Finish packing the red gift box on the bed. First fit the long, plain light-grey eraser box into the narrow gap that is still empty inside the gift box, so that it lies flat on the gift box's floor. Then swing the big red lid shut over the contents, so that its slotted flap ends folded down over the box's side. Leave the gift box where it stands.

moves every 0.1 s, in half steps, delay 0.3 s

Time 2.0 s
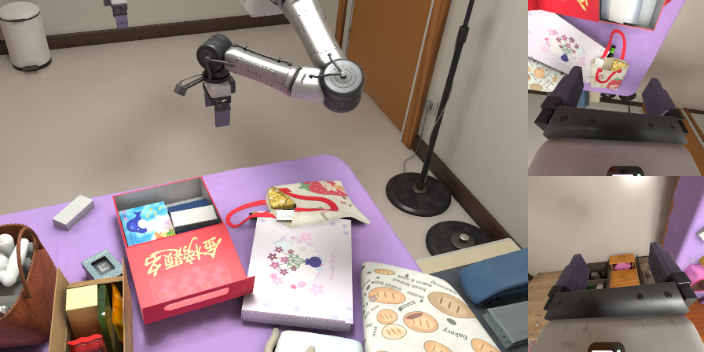C540 R377707710500600500534500406094e414657783 L475703559500600500466500594094e552664533

hold
B500501503
B500504510
B500507520
B501511531
B501515541
B501519550
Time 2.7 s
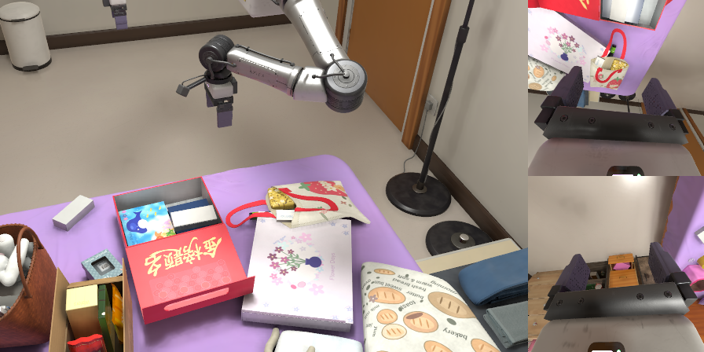C540 R376707706500600500536500407094e411657779 L478703557500600500464500593094e556664533

B502523558
B504526565
B506528571
B508529576
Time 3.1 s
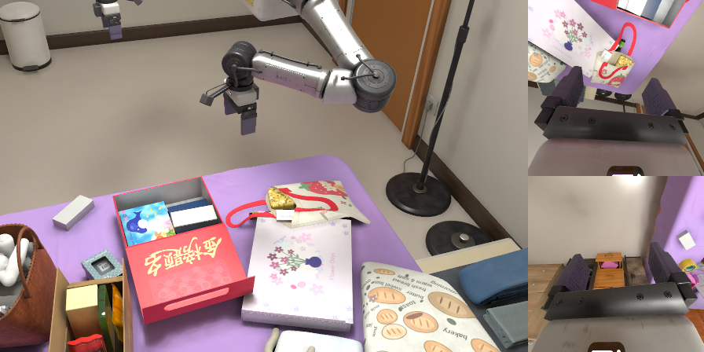C540 R375707680500600500549500413094e398657758 L496703547500600500451500587094e577664535

B509530580
B511531582
B513530582
B515529582
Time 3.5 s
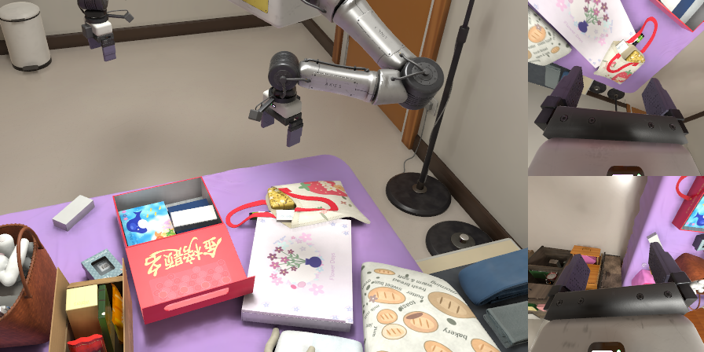C540 R376707644500600500565500424094e386657730 L521703537500600500435500576094e599664539

B517528580
B518525576
B517522572
B516519566
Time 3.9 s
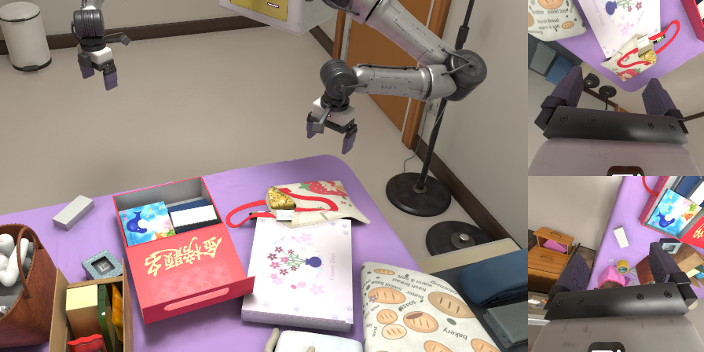C540 R387707593500600500583500444094e373657674 L556703529500600500417500556094e633664555

B515516559
B514513551
B512510542
B510508533
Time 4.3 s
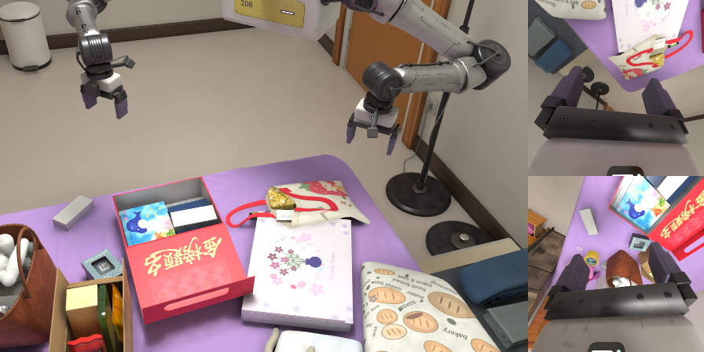C540 R401707559500600500592500462094e372657635 L579703529500600500408500538094e650664569

B507505523
B503503512
hold
hold
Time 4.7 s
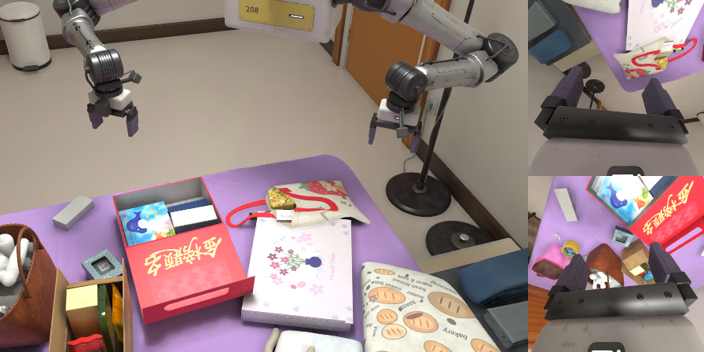C540 R410707541500600500596500471094e373657614 L590703530500600500404500529094e656664578

hold
hold
hold
hold
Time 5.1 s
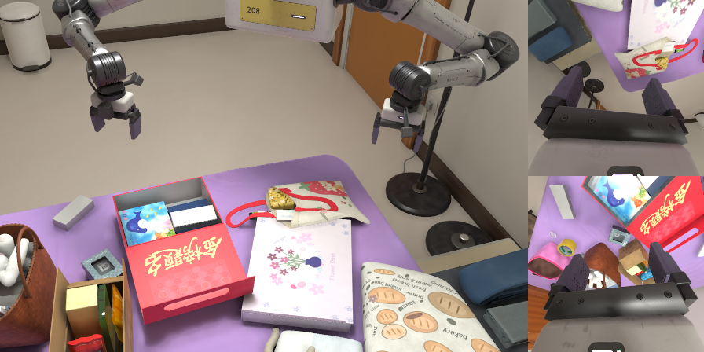C540 R411707541500600500596500472094e373657613 L591703531500600500404500528094e657664579

hold
hold
R479530515496502502482 L470522498499492508460
R458560533490504503500 L440546498497484518460
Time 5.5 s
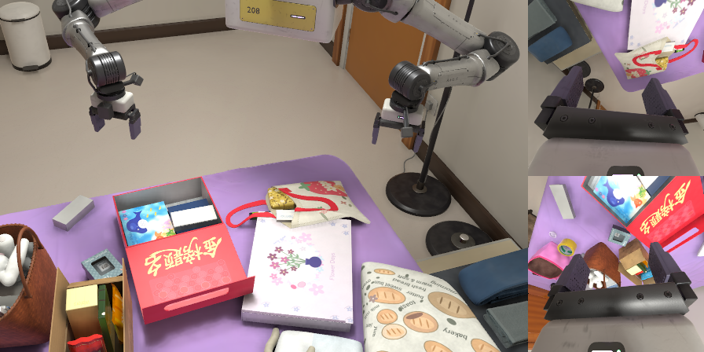C540 R411707541500600500596500472094e373657614 L591703531500600500404500528094e657664579

R441576546488504505500 L418560499498480524460
R437580548486504505500 L412564500498478524500
R439582546486504505500 L411564494498476524460
R439582546486506505500 L413564493498476526460e428588533
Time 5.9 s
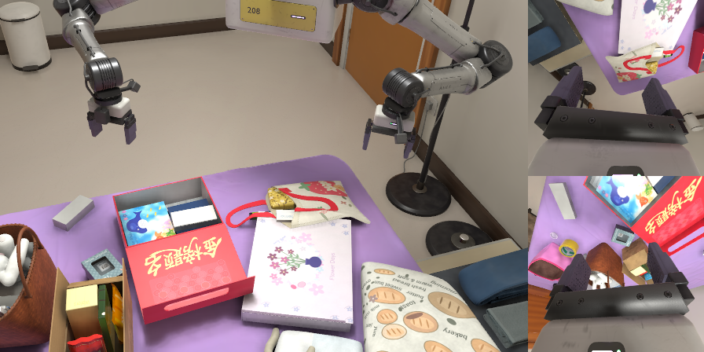C540 R403717546498600495595500470081e372656622 L580711531490599498402490519086e651674579

R439582546486506505500 L412564496498476526463
R439582548486506505500 L414564497496476526500
R439582546486504507500 L416564495496476526500
R441582546486504507500 L416564495498478524500
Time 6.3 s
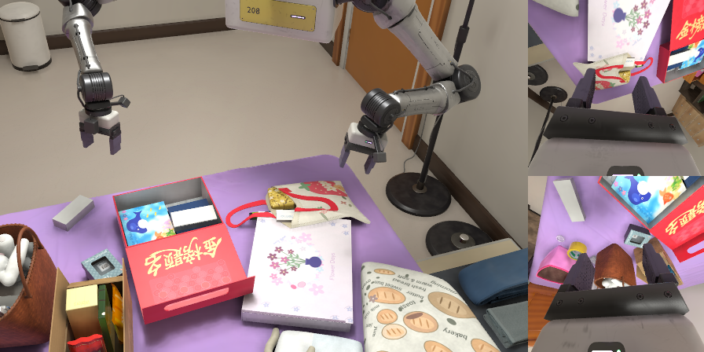C540 R390735556494599485594500466076e371653633 L562725529472596493404472502050e636693585

R441582546486506505500 L415562493498478524500
R439582546486506505500 L413562493496476526500
R439582546486506505500 L416564495496476526500
R441582546488504505500 L418564495496476524500
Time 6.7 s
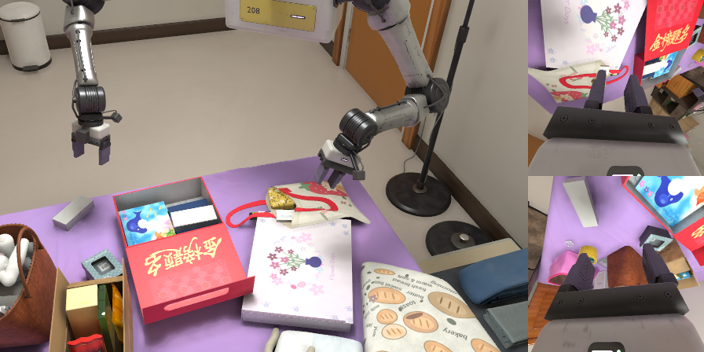C540 R378752566490596476593501463076e372654638 L543738528457589486411455487031e620705593

R446588539488504505500 L417564493498476524500
R456592531486504505500 L417562493498476526500
R473592520488506505500 L417562493496476526500
R489582509492504504500 L420564495496476524500
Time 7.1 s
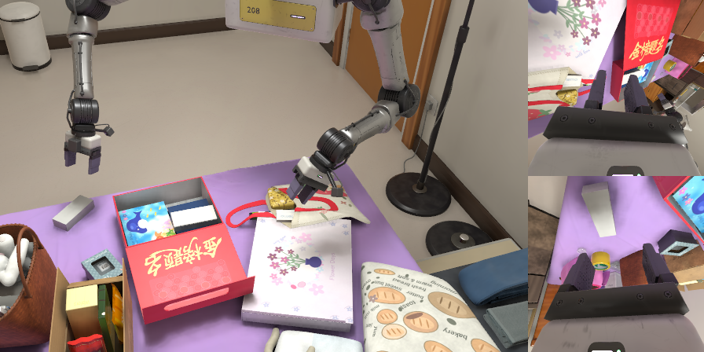C540 R365770575486593467591500460076e376662640 L525752527445580475425440474031e603712601

R496550500 L421566493498476524500
R498516498 L423566491498476524500
L431574490498476524500
L443584490498478524500
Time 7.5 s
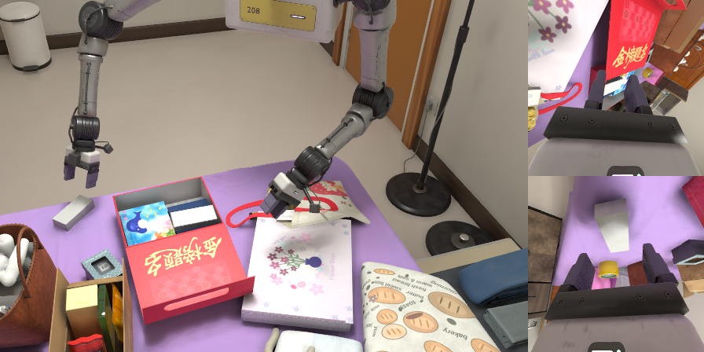C540 R361786578483591462591500458076e382674638 L509764526437569464440428465031e589715605

L467584488497482520500
L487574487499484514500
L501548490
L504518496500496502500
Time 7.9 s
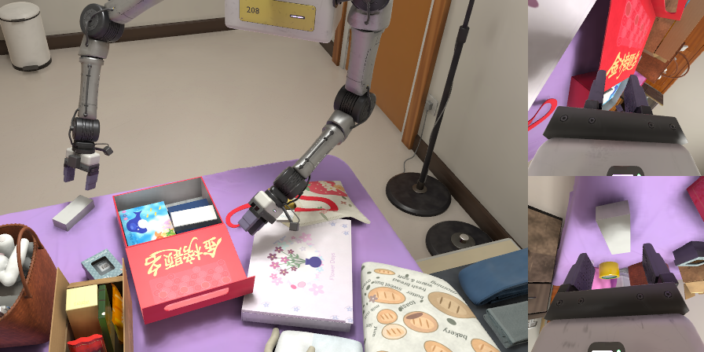C540 R361787578482591462590500457076e383676637 L494781523432555452462417458031e575718598

hold
L502502502
hold
hold
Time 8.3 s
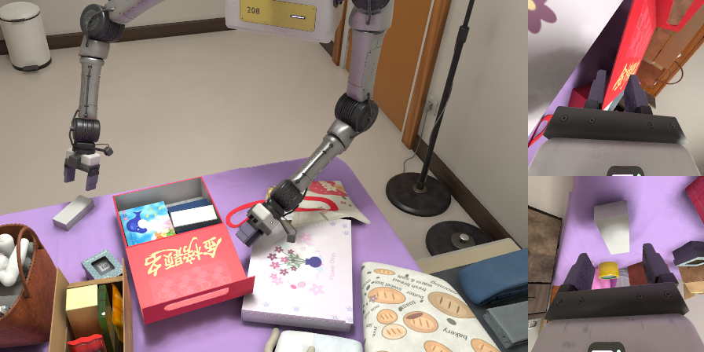C540 R361787578482591462590500457076e383676637 L493787522432553449467416457031e575718592

hold
R498500500
hold
R498500498
hold
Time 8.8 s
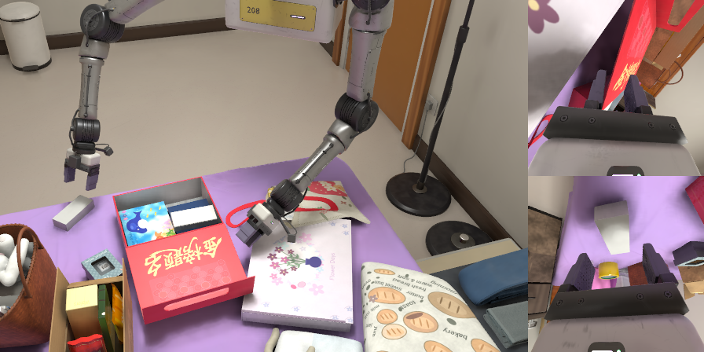C540 R361787578482591462590500457076e383676637 L494787522433553449467416457031e575718592

hold
hold
R500526498500502500492
R500554496
R502570494
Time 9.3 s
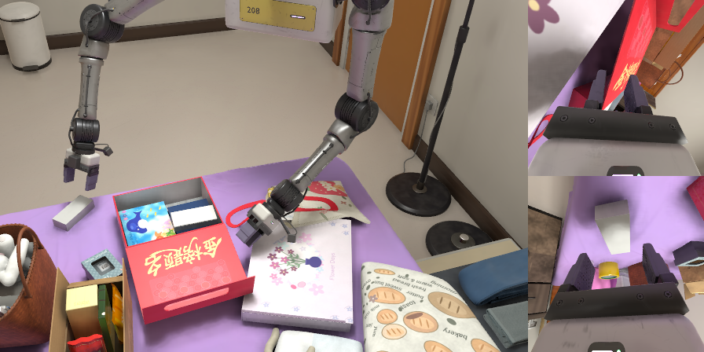C540 R361787578482591462590500457076e383676637 L494787522433553449467416457031e575718592

R502568496
R498556496
R496540498
R496520498 L500500500
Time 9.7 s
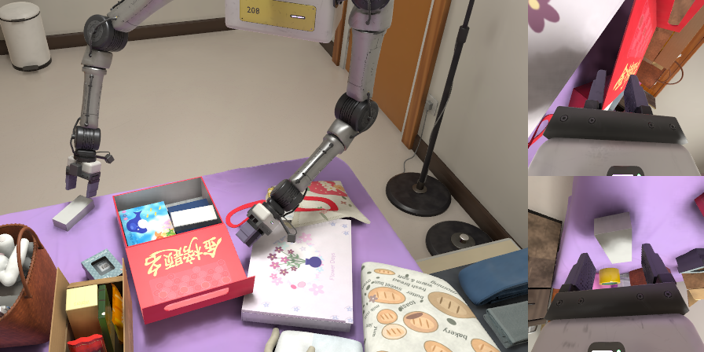C540 R361796577482591462590500457069e387682630 L494787522433553449467416457031e575718592

R500508500
R500502502500500500500
R500500502500500500481
hold
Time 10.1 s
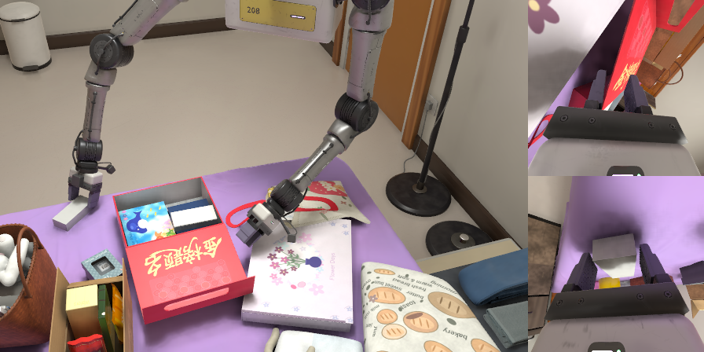C540 R360805577482591462590500457068e393689618 L494787522433553449467416457031e575718592

hold
hold
hold
hold
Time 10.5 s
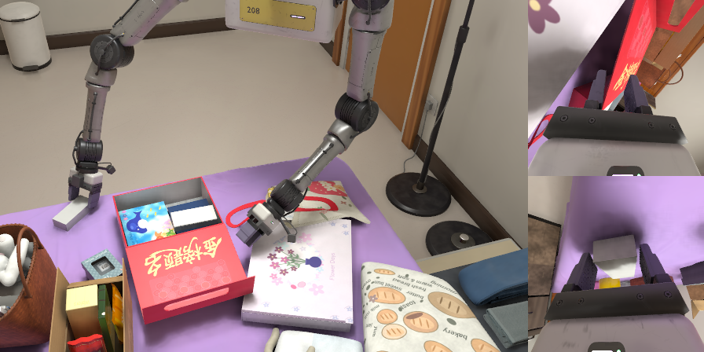C540 R360805577482591462590500457064e393689618 L494787522433553449467416457031e576718592

hold
hold
R508474501502492502500
R514444501506482506500
R514418501509474509500e453442579
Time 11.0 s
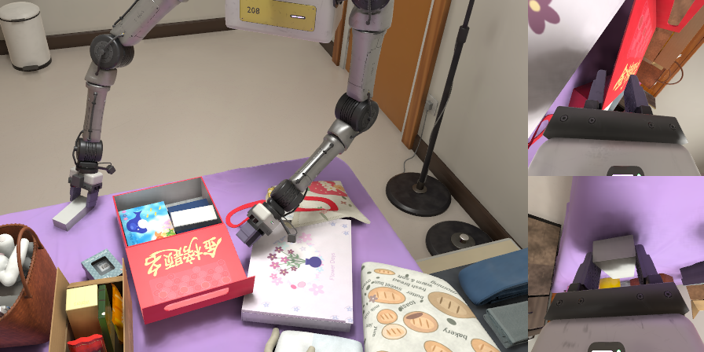C540 R360805577482591462590500457055e393689618 L494787522433553449467416457031e576718592

R520410497509468511500
R526416492511466511500
R530428494511464511500
R532444498513464511500
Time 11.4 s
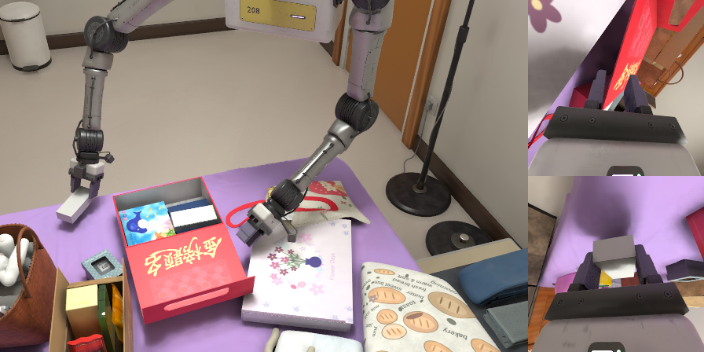C540 R364790577483592465596508473055e384678633 L494787522432553449467416457031e576718591

R532456500513466509500
R532468498511466509500
R532476498511466511500
R534480498513466511500
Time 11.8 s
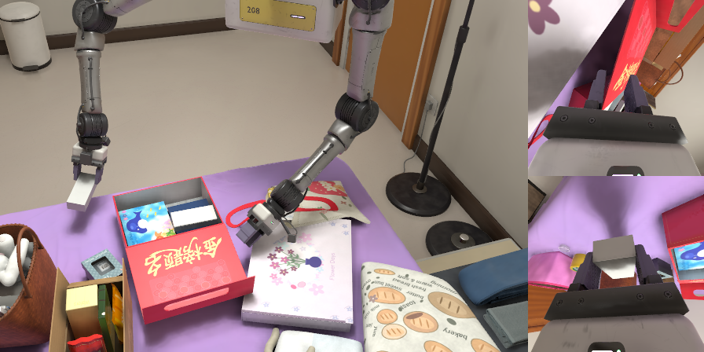C540 R370779576483593468599516496055e379669637 L494787522433553449467416457031e576718591

R532478496513466511500
R532478496511464511500
R532480498511464511500
R534480498513466511500
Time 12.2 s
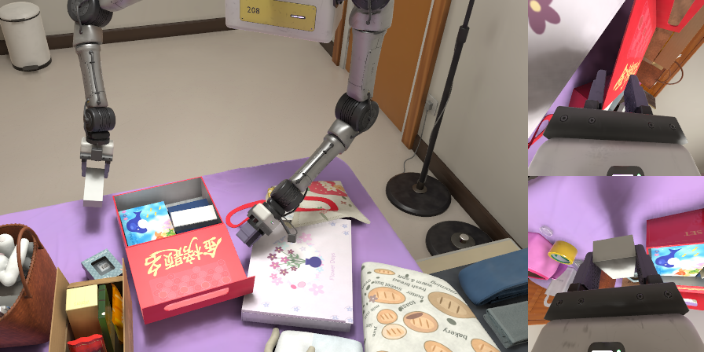C540 R377773576483595473594524526055e376663636 L494787522433553449467416457031e576718591

R534480498513466511500
R532478496511466511500
R532480498511466509500
R532480498513466509500
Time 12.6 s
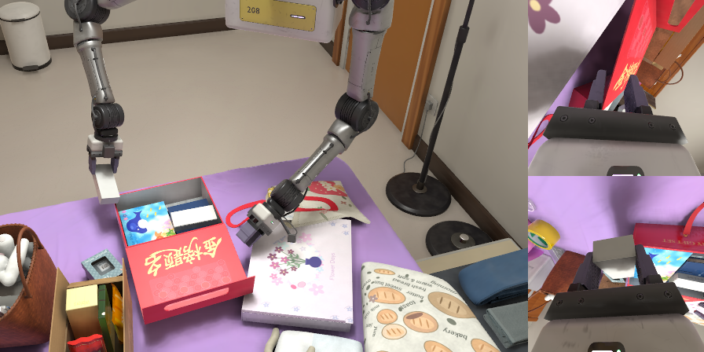C540 R384769576482596476583528548055e375661635 L494787522433553449467416457031e576718591

R534480496513466511500
R534478496511466511500
R534478496511466511500
R530480498513466511500
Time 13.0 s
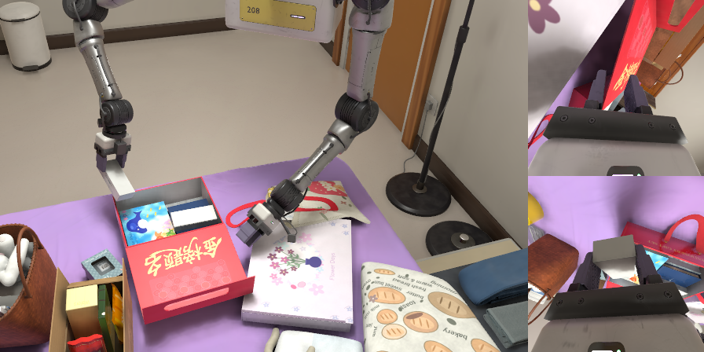C540 R391764575479596480563528572055e374660633 L494787522433553449467416457031e576718591

R532480496513466511500
R532480498511466511500
R534482496511466511500
R534488498513466511500
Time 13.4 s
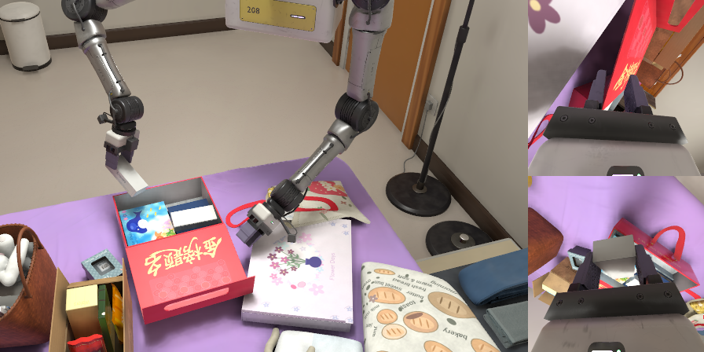C540 R398759574476596483540525588055e374660631 L494787522433553449467416457031e576718591

R536494496513466511500
R538500496511466509500e506516474
R538506498513466509500
R540508495513466511500
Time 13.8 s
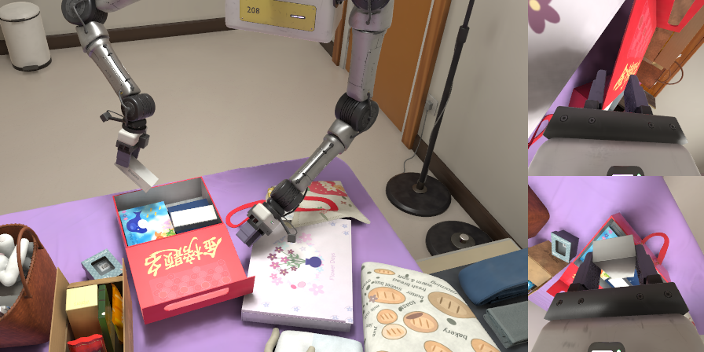C540 R405757574472595485515520597055e375663628 L494787522433553449467416457031e576718591

R540510495513466511500
R540512495511466511500
R540512495511466511500
R538510496511468509500
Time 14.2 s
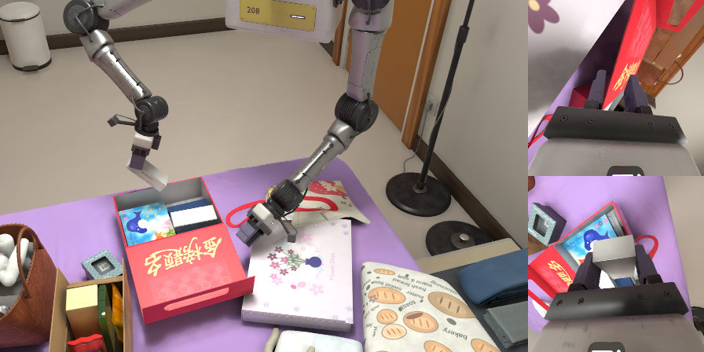C540 R414758573468594486489511599055e377668622 L494787522433553449467416457031e575718592

R532508496510472507500
R520506499506482506500
hold
hold
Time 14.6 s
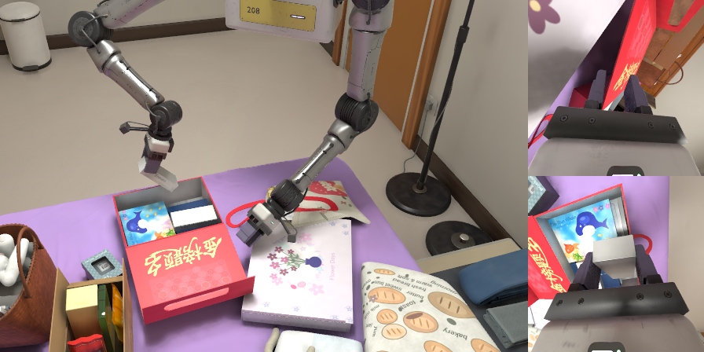C540 R421761572465592486465501594055e381673617 L494787522433553449467416457031e575718592

hold
R506528502
R512556505
R514570507
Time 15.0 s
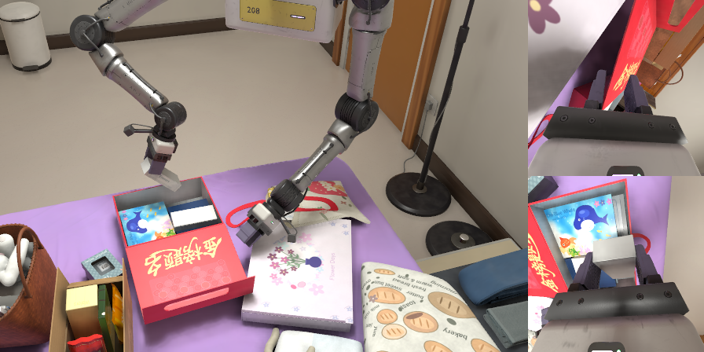C540 R422761572464592485463500593055e381674616 L494787522433553449467416457031e576718592

R510568505500502498500
R504564502
R502558502
R502546500
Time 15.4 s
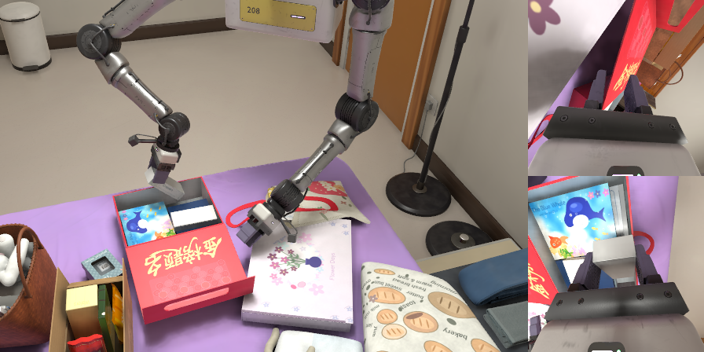C540 R425772573464592485463500593055e385679615 L494787522433553449467416457031e575718592

R502534502500500500510
R500518500500500500509
hold
hold
